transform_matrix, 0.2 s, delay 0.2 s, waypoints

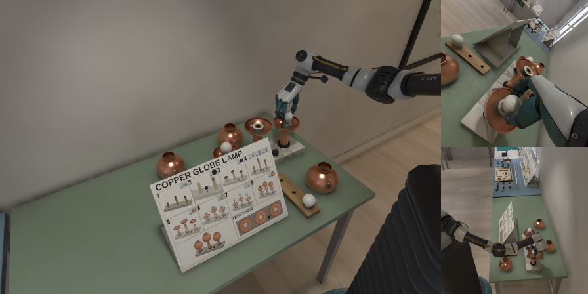R 435 -574 190, 0 1 -100, 67 74 1, 42, tips 15 17 125, 24 74 126, 6 74 126, -10 40 66, -22 39 59. Base. Camera 467 459 857, 19 -75 -64, -98 -21 -5
matrix: -0.745 0.667 0.001 0.435 0.667 0.745 0.009 -0.574 0.005 0.008 -1.000 0.190; gripper: 0.042; thumb: 0.015 0.017 0.125; index: 0.024 0.074 0.126; middle: 0.006 0.074 0.126; ring: -0.010 0.040 0.066; little: -0.022 0.039 0.059
base: 0.000 0.000 0.000

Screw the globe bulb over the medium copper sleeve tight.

matrix: -0.643 0.766 0.001 0.434 0.766 0.643 0.002 -0.574 0.001 0.003 -1.000 0.190; gripper: 0.025; thumb: 0.015 0.021 0.124; index: 0.024 0.067 0.126; middle: 0.006 0.069 0.126; little: -0.021 0.039 0.060
